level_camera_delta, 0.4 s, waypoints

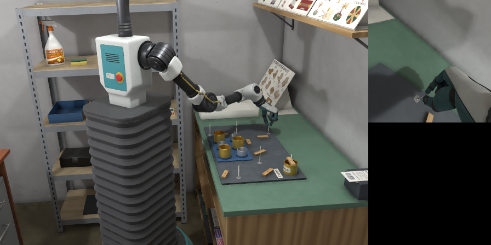R 438 780 1899, 0 100 0, 100 0 8, 0, tips 15 37 125, 16 57 126, 7 44 74, -10 40 66, -21 39 59. Base. Camera 850, -1 37 93, 100 3 0

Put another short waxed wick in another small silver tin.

R500498500t500504499i500497499m500500500r500500500l500500500 B500500500
